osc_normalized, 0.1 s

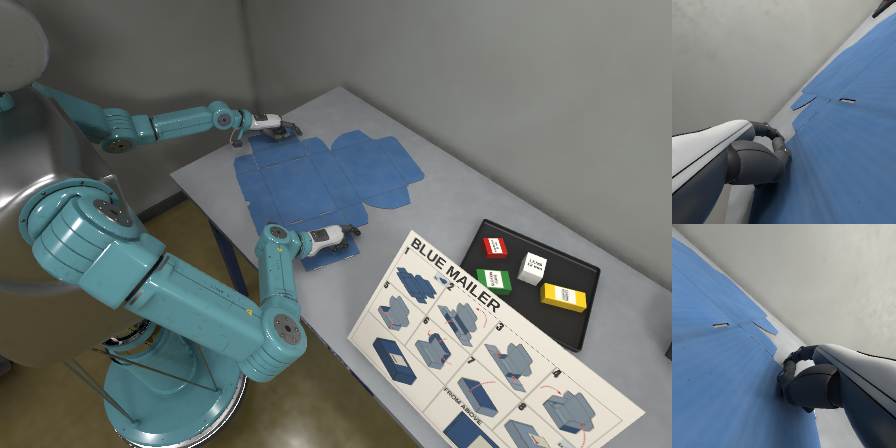R 510 -257 764, 36 -12 -93, 87 -31 38, 0, tips 33 80 93, 29 111 119, 5 41 64. L 665 186 764, 36 -13 -92, -87 30 -38, 0, tips 33 -79 93, 29 -111 119, 5 -40 64. Base. Camera 98 -679 1622, 42 45 -79, 74 -68 1

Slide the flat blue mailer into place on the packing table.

[-0.038, 0.006, 0.000, 0.002, 0.000, 0.029, 1.00, 0.000, 0.000, 0.000, 0.001, -0.002, 0.009, 0.000, 0.000, 0.000, -0.081, 0.019, 0.001, -0.003, -0.005, 0.024, 1.00, 0.000, 0.000, 0.000, 0.000, 0.007, 0.005, 0.000, 0.000, 0.000, 0.000, 0.000, 0.000]
